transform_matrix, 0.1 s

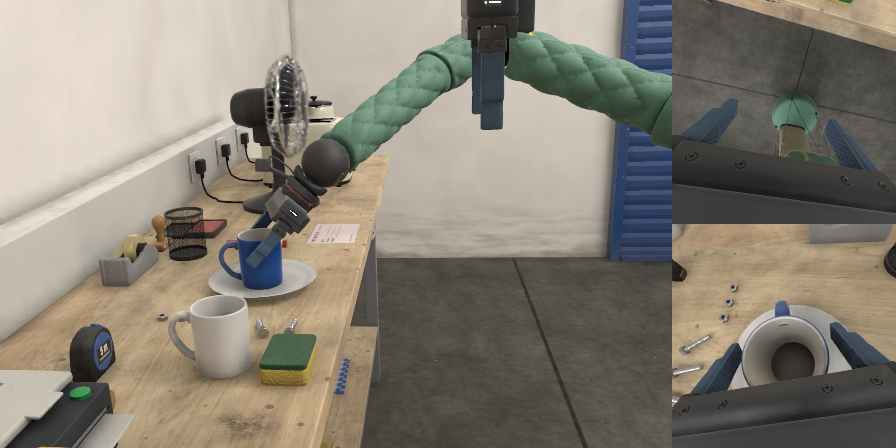R 966 -135 75, 67 23 -71, 32 -95 0, 110. L 584 267 365, 0 0 -100, 0 -100 0, 110. Camera 649 990 454, 13 -95 -28, -99 -13 -5
right matrix: 0.673 0.324 0.665 0.966 0.229 -0.946 0.230 -0.135 0.704 -0.002 -0.710 0.075; gripper: 0.110
left matrix: 1.000 0.000 -0.002 0.584 0.000 -1.000 0.000 0.267 -0.002 0.000 -1.000 0.365; gripper: 0.110

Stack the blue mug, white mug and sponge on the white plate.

right matrix: 0.672 0.324 0.665 0.963 0.229 -0.946 0.230 -0.135 0.704 -0.002 -0.710 0.078
left matrix: 1.000 0.000 0.002 0.587 0.000 -1.000 -0.002 0.266 0.002 0.002 -1.000 0.362
